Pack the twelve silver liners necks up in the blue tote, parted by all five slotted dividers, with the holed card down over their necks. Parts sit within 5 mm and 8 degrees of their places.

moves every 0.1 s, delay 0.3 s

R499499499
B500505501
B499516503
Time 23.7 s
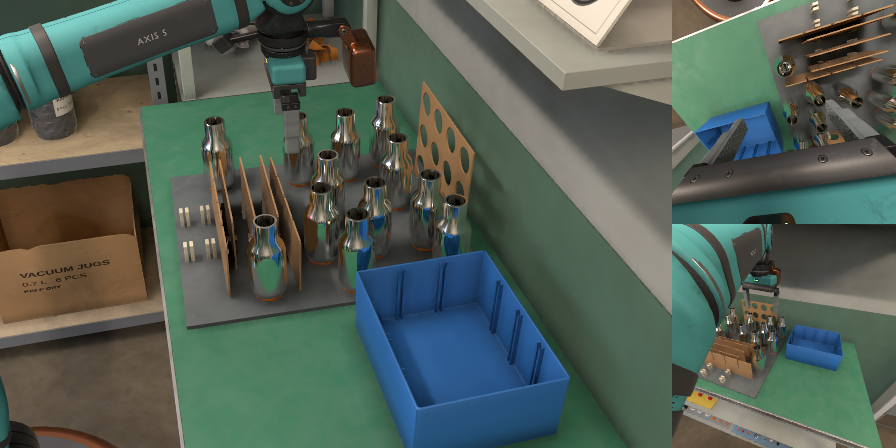C536 R480654511500600500481500598110

B499532506
B498547510
B498557512
B498562512
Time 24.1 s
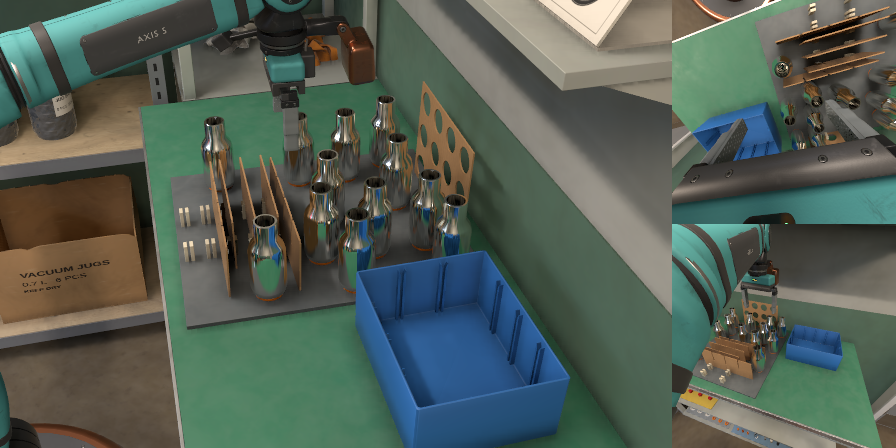C536 R479654514500600500481500598110

B498560512
B498553511
B498540509
B499524505
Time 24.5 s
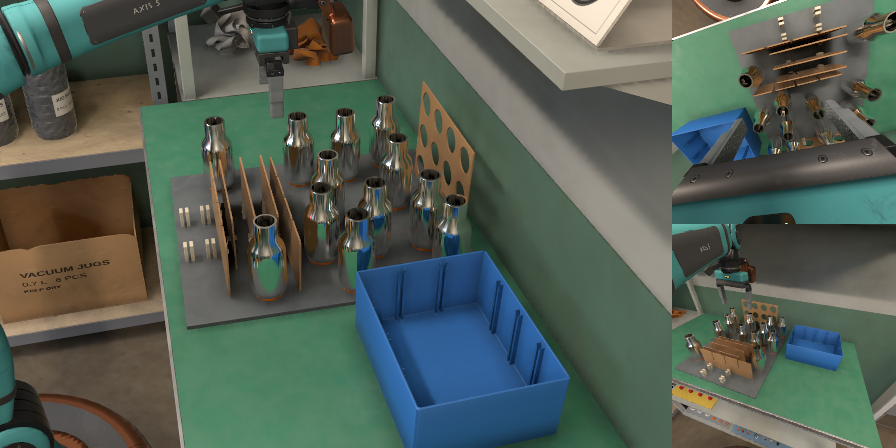C536 R472654541500600500478500597110

hold
hold
hold
hold
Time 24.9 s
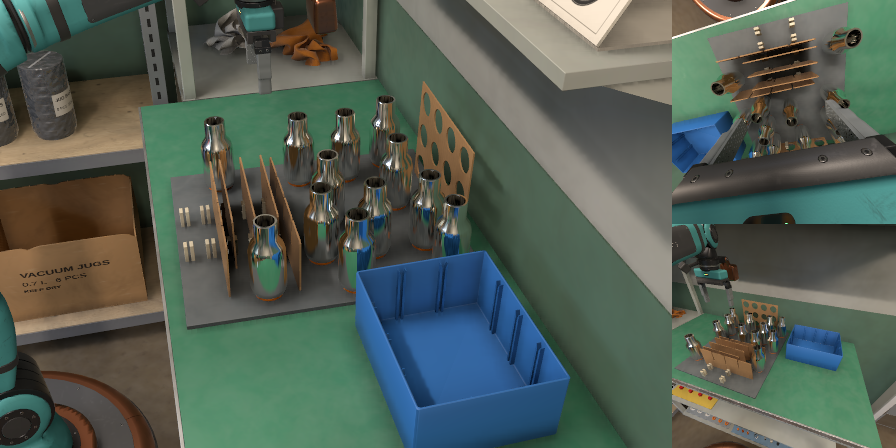C536 R466654558500600500475500597110

hold
hold
hold
hold
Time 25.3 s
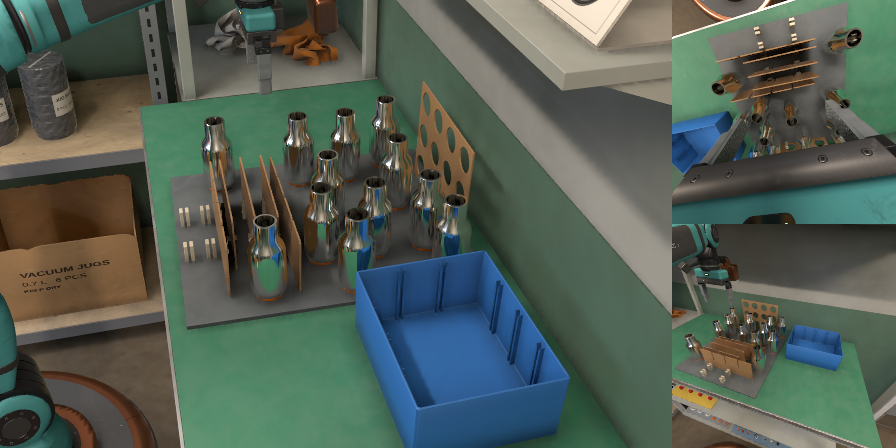C536 R467654557500600500475500597110

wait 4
R498498499
hold
hold
R500503494500506500460
R503509489500512500460
R506517482500522500460
R509524477500529500460
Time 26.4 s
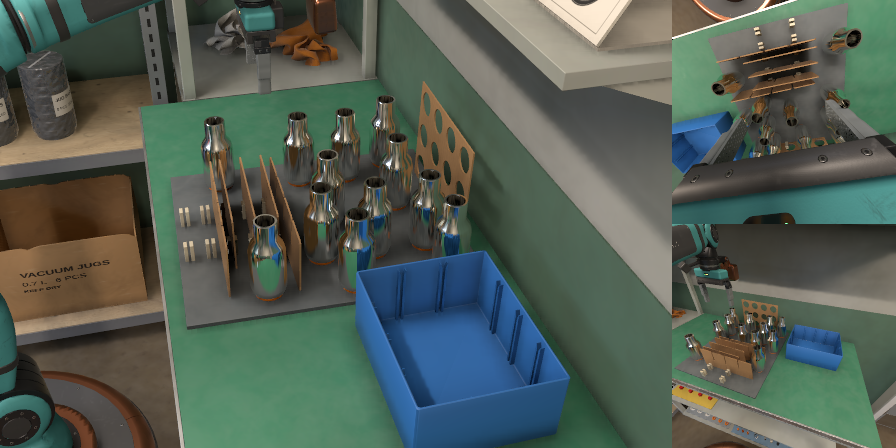C536 R466654557500600500476500597110

R510528473500534500460
R511531471500537500479
R511531470500538499500
R511532470500538499500
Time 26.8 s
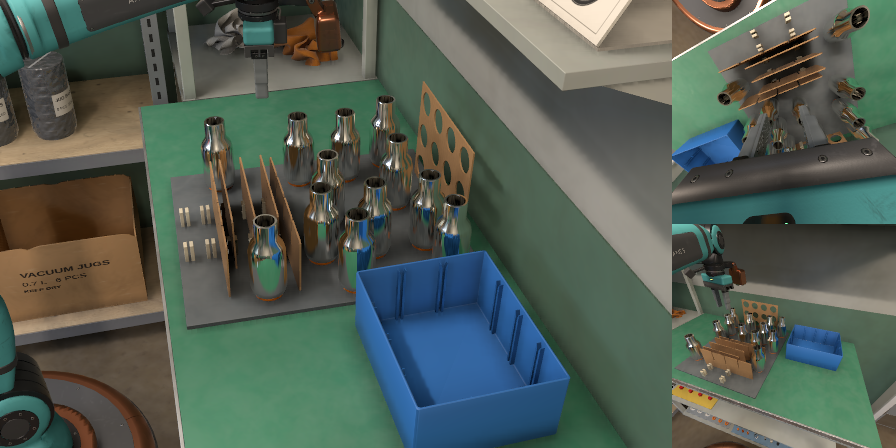C536 R468660552500600500497500600031

R511532470499538499500
R512533470499538500500
R512533470500539500500
R512533470500539500500
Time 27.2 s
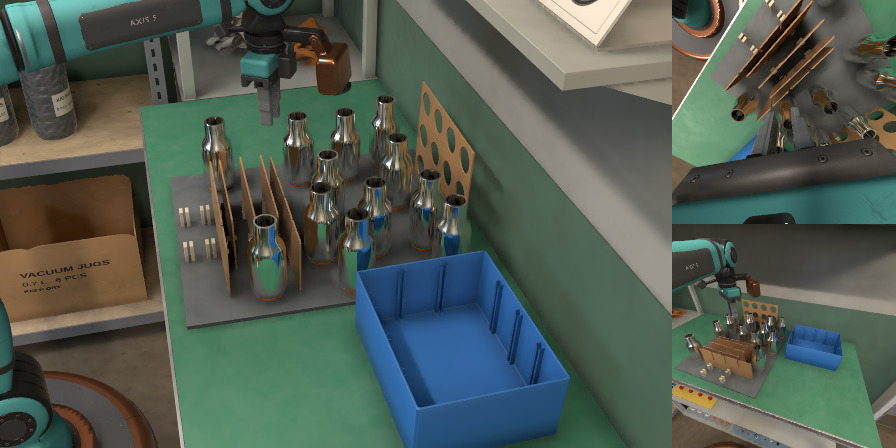C536 R472669544500600501535500593020

R511532470500539500500
R511531471499538500500
R511531471499537500500
R511531473499535500500
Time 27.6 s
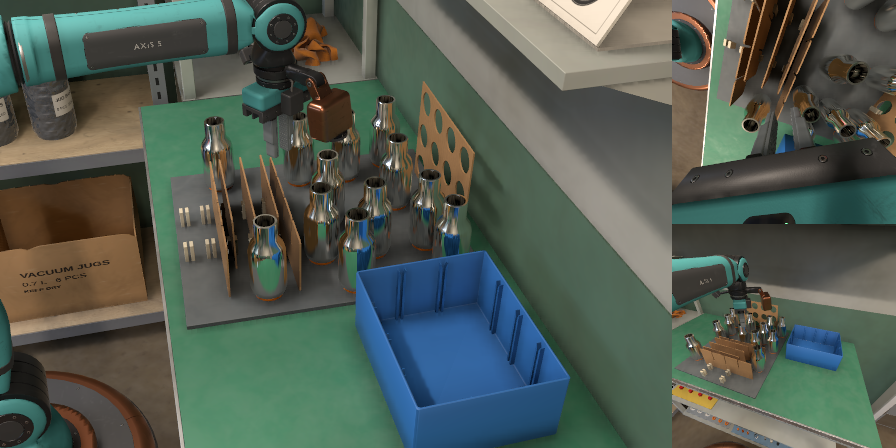C536 R476679535500600501570500572020

R509528475500530499500
R507522480500523499500
R504514487500515499500
R502507493
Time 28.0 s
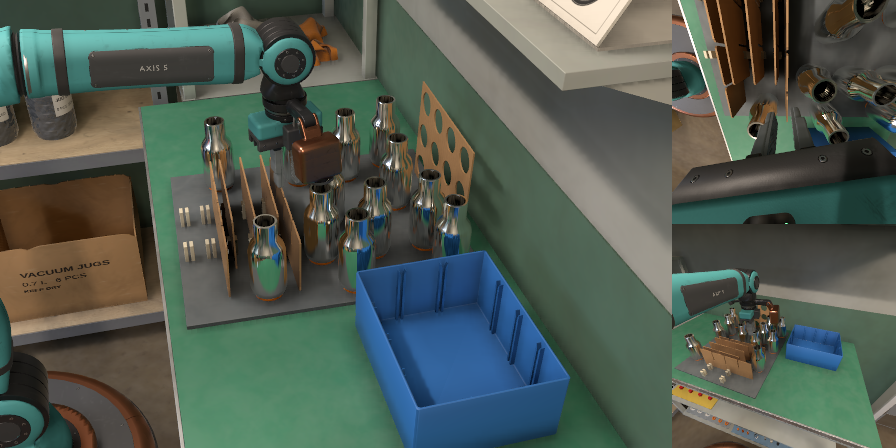C536 R479689526499600500592500540020

hold
hold
hold
hold
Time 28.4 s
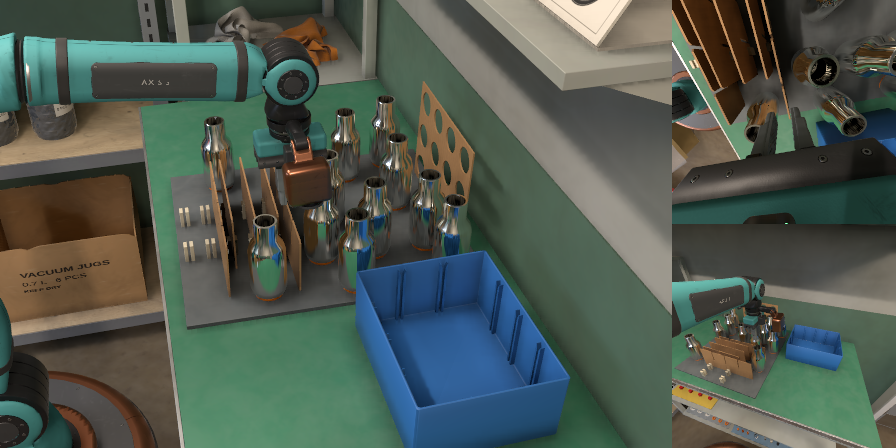C536 R481694522500600501597500524020

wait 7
R500512501
R500527502
R501542502
R500550501
R500545500
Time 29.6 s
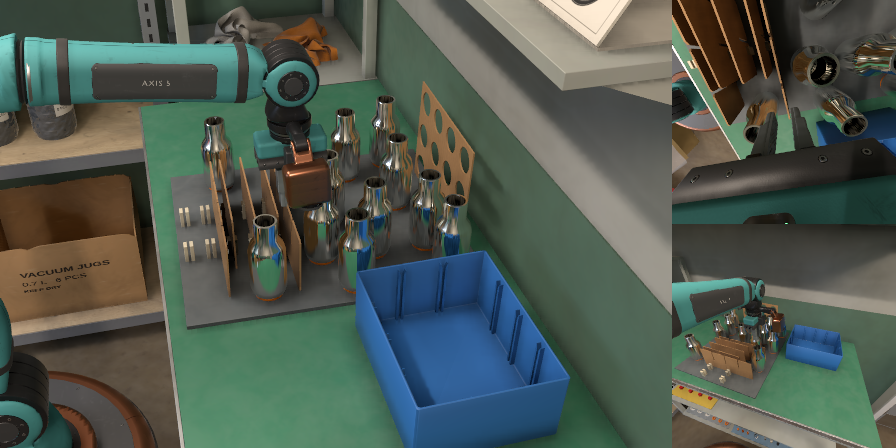C536 R481695522500600500597500524020

R499536500
R499521500500500500500
R499510500
hold
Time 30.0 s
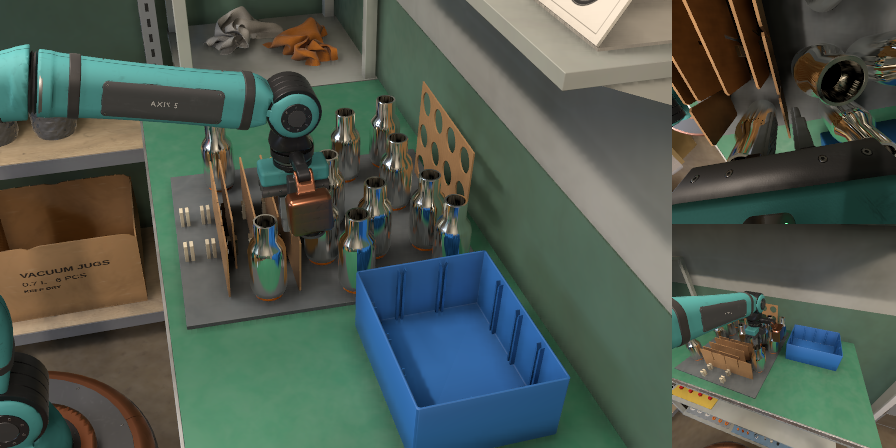C536 R482709523500600500597500524020

hold
R499499500500500500480
hold
R499499500
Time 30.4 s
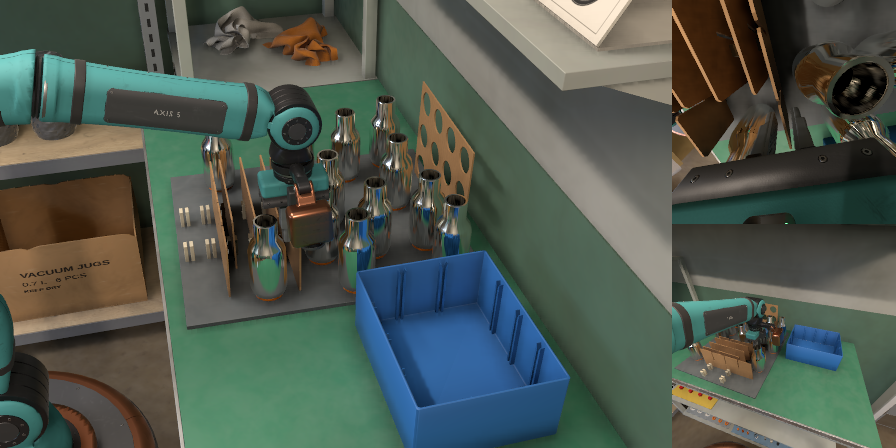C536 R481714523500600500597500524020

hold
hold
hold
hold
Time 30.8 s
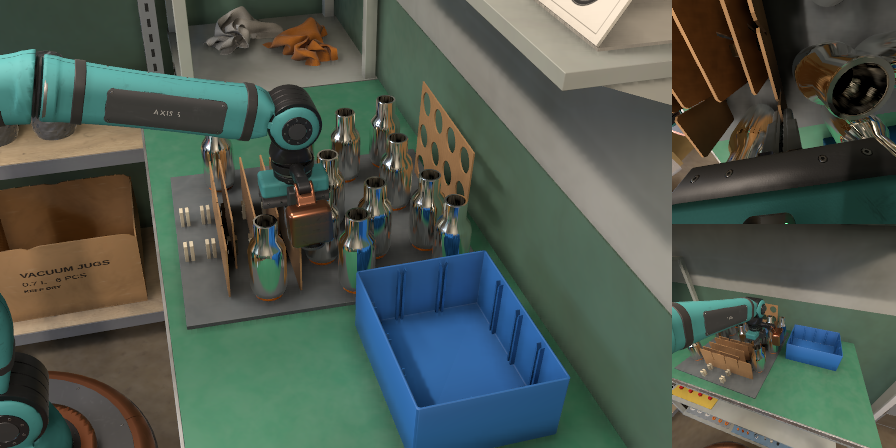C536 R481714523500600500597500524002

hold
hold
hold
hold
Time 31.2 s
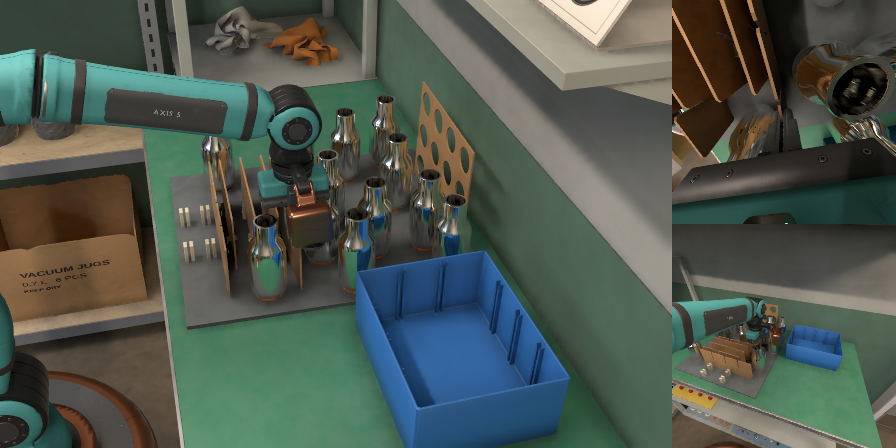C536 R481714523500600500597500524002

R499485500
R499470500
R499449500
R499434499
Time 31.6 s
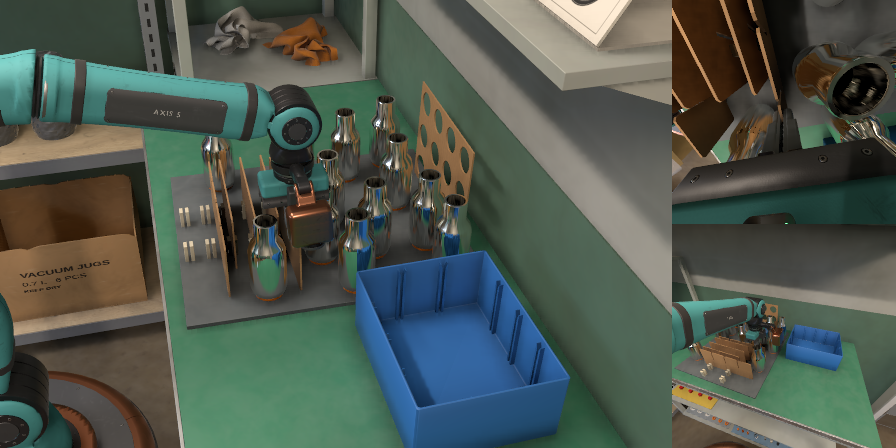C536 R481714523500600500597500524002

R499425499
R499421499
R500422499
R504424497
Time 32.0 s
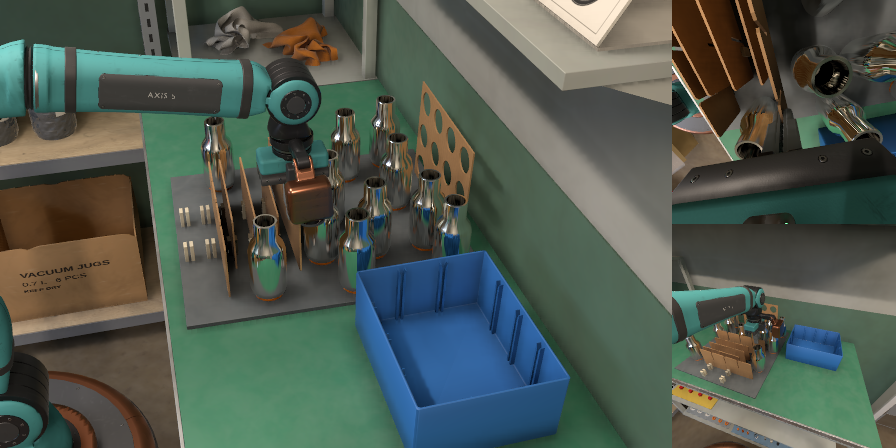C536 R482700523500600500597500524002

R518431488
R533439477
R546450465
R553462456
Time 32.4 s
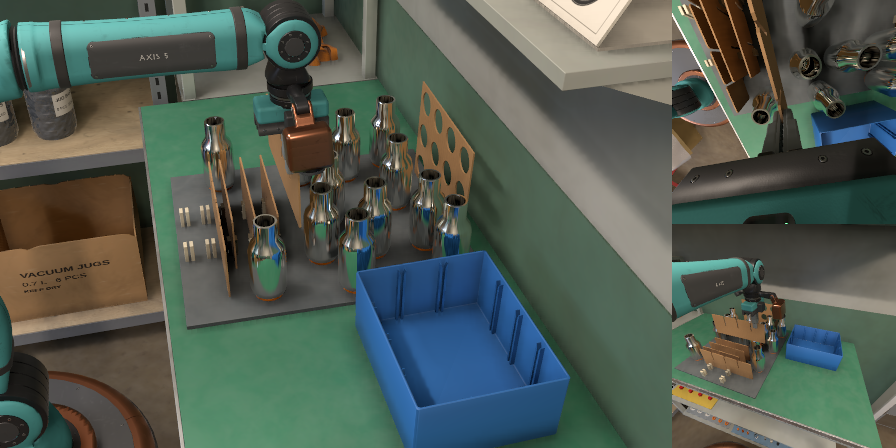C536 R482677522500600500597500524002

R554476446
R554490438500500500500
R552503431
R551512426500500500500
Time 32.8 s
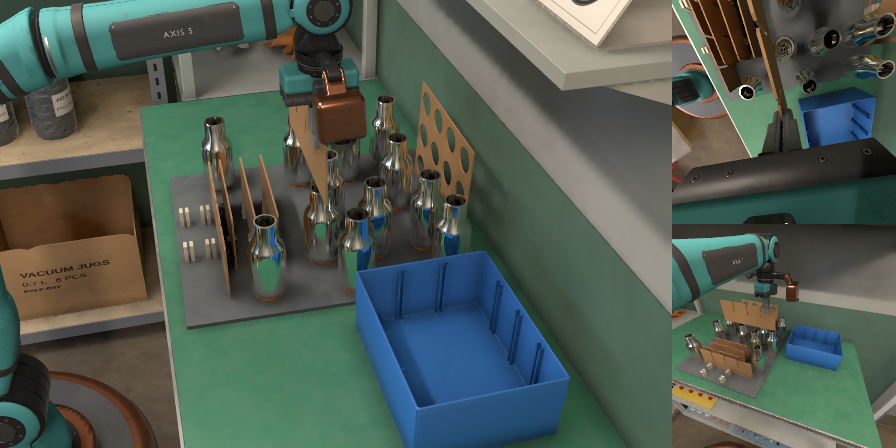C536 R495661513500600501597500524002

R548517422500500500500
R545519419
R542520418500500500500
R540520417
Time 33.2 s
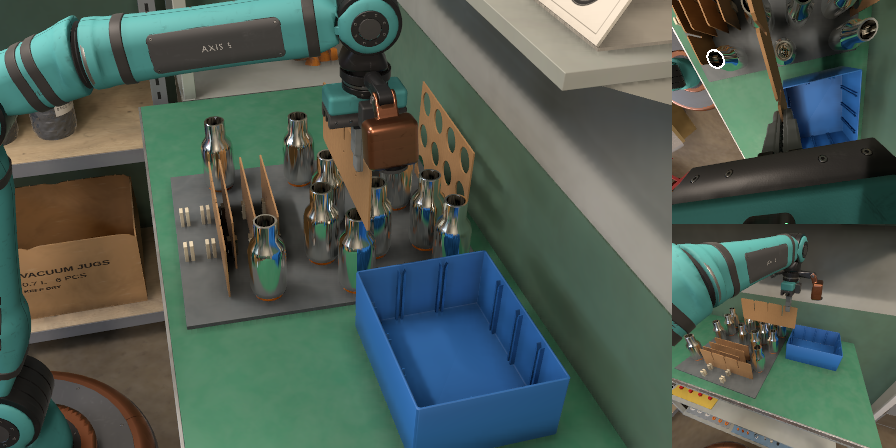C536 R511662493499600501597500524002

R539522417500500500500
R540525418
R540530422501500500500
R539534429
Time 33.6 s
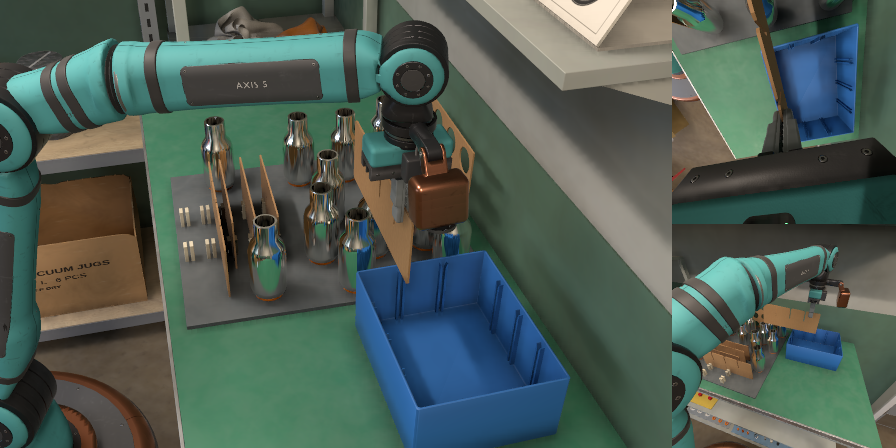C536 R523667469499600502597500525002

R533533443
R525528458
R515518475
R507510487
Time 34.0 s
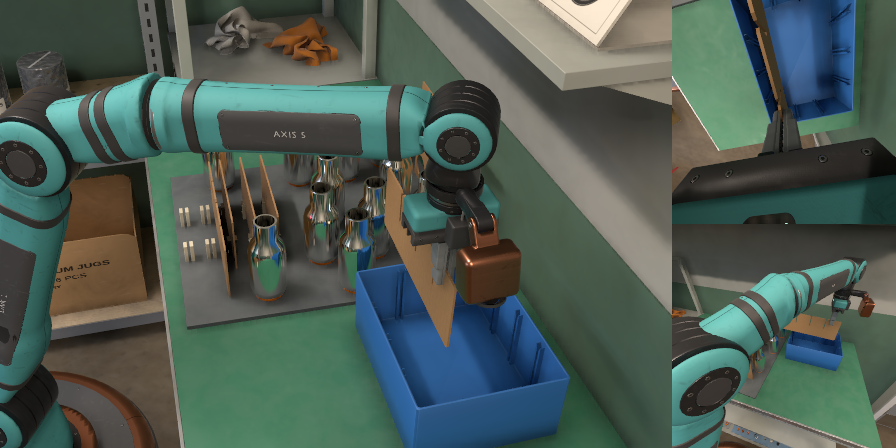C536 R535676446499600503597500524002

hold
hold
hold
hold
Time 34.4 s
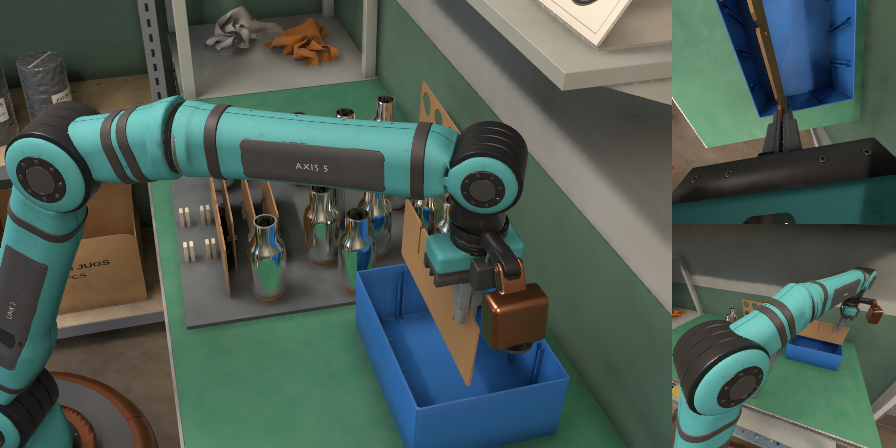C536 R541682438499600503597500525002

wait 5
R499498502
hold
hold
R498500503
R498501504
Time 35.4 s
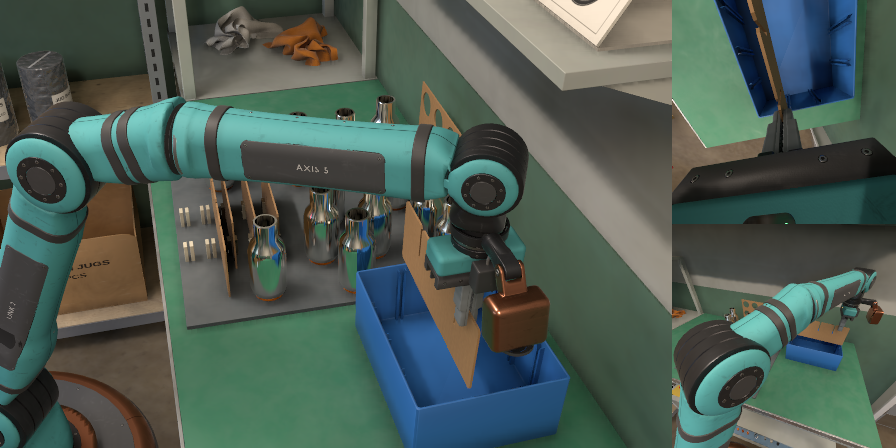C536 R541683437499600503597500524002

R498503505
R498504505500499500500
R499508504
R499511502
